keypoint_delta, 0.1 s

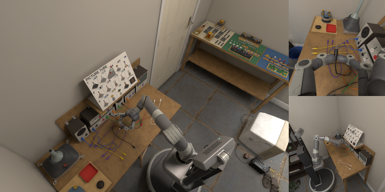R -90 1247 598, -62 57 -54, -72 -14 68, 4, tips 0 -16 158, 30 125 157, 0 11 161, -30 126 155. Camera 1460, 6 81 59, 100 -7 0

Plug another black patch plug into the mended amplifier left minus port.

R502481494469491527481492525t500522484i500502499m500467473r500500500
